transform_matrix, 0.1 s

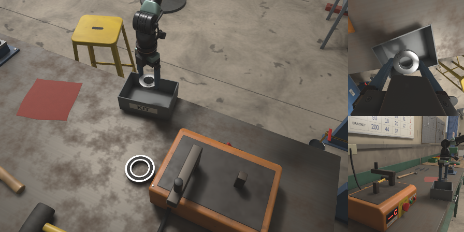R 482 -21 123, 0 1 -100, 48 -88 -1, 69. Camera 670 677 867, -23 -55 -80, -94 35 3
matrix: 0.875 0.484 -0.003 0.482 0.484 -0.875 0.006 -0.021 0.000 -0.007 -1.000 0.123; gripper: 0.069

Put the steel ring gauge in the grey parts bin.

matrix: 0.876 0.483 0.000 0.483 0.483 -0.876 0.004 -0.026 0.002 -0.003 -1.000 0.118; gripper: 0.059
